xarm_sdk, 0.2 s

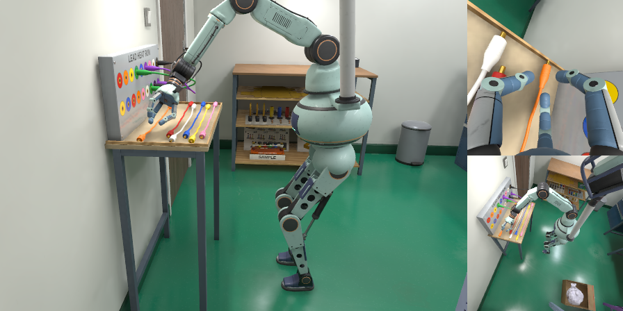R 616 269 893, 33 71 -63, 93 -12 35, 38, tips 0 -27 146, 24 13 147, -23 13 147. Base. Camera 273 1530 1245, 4 -93 -36, -100 -4 1
arm.set_servo_cartesian([615.6, 268.8, 893.3, 150.5, -44.0, 104.0])
arm.set_gripper_position(228)
arm.move_thumb(0.0, -27.2, 146.2)
arm.move_index(23.6, 13.3, 146.6)
arm.move_middle(-23.3, 13.2, 146.5)
base.move(0.0, 0.0, 0.0)

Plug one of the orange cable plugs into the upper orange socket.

arm.set_servo_cartesian([620.8, 275.5, 879.2, 148.9, -43.2, 107.6])
arm.move_thumb(0.0, -27.7, 146.2)
arm.move_index(24.3, 13.5, 146.0)
arm.move_middle(-23.2, 13.2, 146.6)
base.move(0.1, 0.0, 0.0)
